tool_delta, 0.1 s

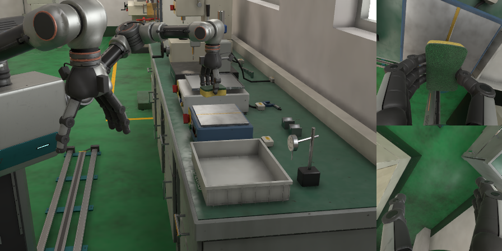R -200 334 846, 0 100 0, 64 0 77, 126, tips 0 -75 145, 23 74 147, 0 74 147, -23 74 147. L 94 479 1725, 0 100 1, 34 1 -94, 46, tips 0 36 145, 23 -28 147, 0 -28 147, -23 -28 147. Base. Camera 696, 0 35 94, 100 0 0

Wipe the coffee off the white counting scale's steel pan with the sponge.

R501500499500500500500 L500499500500500500485t500495499i500504499m500504499r500503499 B470528490
